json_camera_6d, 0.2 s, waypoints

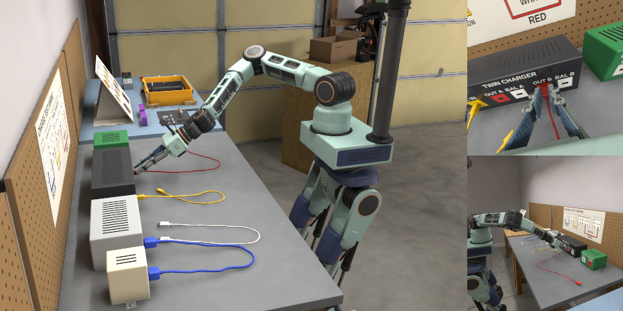R -332 43 1560, -81 59 2, -27 -40 88, 17. Base. Camera 1590, 0 -91 -40
{"arm": {"position": [-0.332, 0.043, 1.560], "rotation": [-0.527, -0.699, -0.483, -0.273, -0.399, 0.875], "gripper": 0.017}, "base": [0.000, 0.000, 0.000]}

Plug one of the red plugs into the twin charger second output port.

{"arm": {"position": [-0.330, 0.043, 1.559], "rotation": [-0.524, -0.701, -0.483, -0.274, -0.398, 0.875], "gripper": 0.038}, "base": [0.000, 0.000, -0.001]}
